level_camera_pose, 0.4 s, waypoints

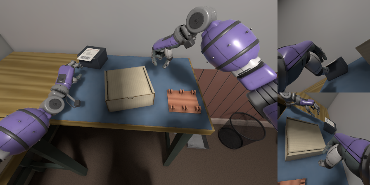R 92 329 459, 2 100 5, -86 -1 50, 13, tips 15 27 124, 15 66 125, 7 43 74, -10 40 66. L -297 397 496, 7 50 86, -4 87 -50, 25, tips 15 -27 124, 23 -67 125, 6 -67 125, -10 -40 66. Base. Camera 494, 0 75 67, 100 0 0
R523582365502600505414499550013t500500500i500500500m500500500r500500500 L426599374507550586496587450025t500500500i500500500m500500500r500500500 B500500500

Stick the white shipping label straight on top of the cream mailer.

R523582365502600505414500550013i499500500m500500501 L425599374507550586496587450025i501500500 B517562456
